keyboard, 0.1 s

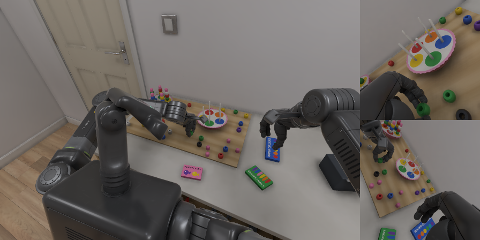R 252 419 390, 0 100 -1, -12 1 99, 41, tips 15 18 124, 24 72 125, 6 75 125, -10 40 66, -21 39 60. L 9 592 619, 0 100 0, -34 0 -94, 17, tips 15 -30 124, 23 -63 125, 6 -62 125, -10 -40 65, -22 -39 58. Base. Camera 1403, -4 64 77, 100 7 0

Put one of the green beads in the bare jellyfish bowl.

R> a8 f11 w13 q4 x10 index 0 -2 0 L> d7 r17 w10 q1 x16 thumb 0 2 1 ring 0 0 -2 little 1 -1 -2
